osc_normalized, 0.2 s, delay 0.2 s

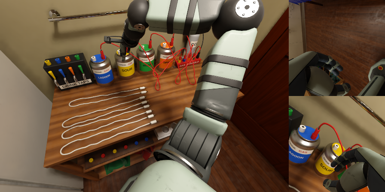R 504 -388 267, 20 14 -97, 75 -66 6, 26, tips 13 20 104, 20 59 105, 5 59 105, -8 34 55. L 127 451 243, -6 -59 -81, 76 -55 35, 27, tips 13 -20 104, 20 -59 105, 5 -59 106, -8 -34 55. Base. Head -51 50. Camera 102 -59 583, 41 -50 -77, -77 -64 0

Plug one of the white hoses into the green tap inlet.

[-0.073, -0.174, -0.103, -0.068, 0.090, 0.024, 0.34, 0.000, 0.000, 0.000, 0.000, 0.000, 0.000, 0.000, 0.000, 0.000, 0.000, 0.000, 0.000, -0.001, -0.003, 0.001, 0.000, 0.000, 0.000, 0.33, 0.000, 0.000, 0.000, 0.000, 0.000, 0.000, 0.000, 0.000, 0.000, 0.000, 0.000, 0.000, 0.000, 0.000, 0.000, 0.000, 0.000]
